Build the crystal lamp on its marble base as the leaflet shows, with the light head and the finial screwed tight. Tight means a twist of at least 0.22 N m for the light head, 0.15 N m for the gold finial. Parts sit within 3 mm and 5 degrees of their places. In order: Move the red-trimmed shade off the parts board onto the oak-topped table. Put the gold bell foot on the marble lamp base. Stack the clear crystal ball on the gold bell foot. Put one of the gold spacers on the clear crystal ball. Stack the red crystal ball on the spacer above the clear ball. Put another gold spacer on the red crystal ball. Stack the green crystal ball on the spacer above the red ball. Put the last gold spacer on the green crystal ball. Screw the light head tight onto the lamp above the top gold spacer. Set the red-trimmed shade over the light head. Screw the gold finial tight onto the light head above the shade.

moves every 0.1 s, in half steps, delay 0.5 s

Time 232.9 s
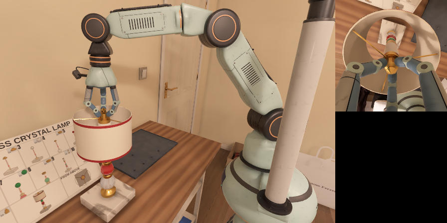C521 R450556389500600500571500570020t500482646i517507646m486512646e537487400

R554446505498500521500
R581462507497500528500
R603474509498500530500
R606484511498500530500t500498500
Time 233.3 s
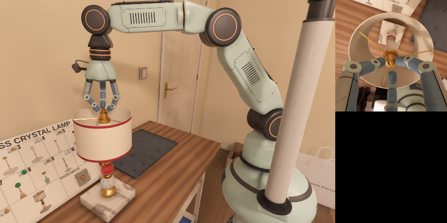C521 R451547389498600500571502570032t500475645i522510645m481514646e539485400

R601492508496500530500i501501500
R595498507497500528500m499500500
R571500506499500520500
R545500505499498511500
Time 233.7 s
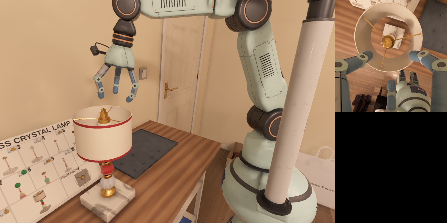C521 R469538391475597498569519570078t500453646i541523647m460524647e566470403

R517502502498500504500
R504502502500500500500
hold
hold
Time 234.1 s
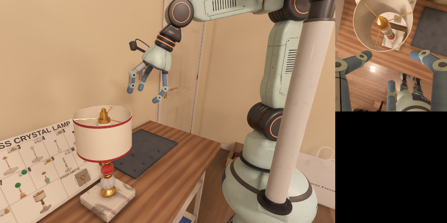C521 R486537392457590496564533569079t500452646i541524647m459524647e596465407

hold
hold
hold
hold
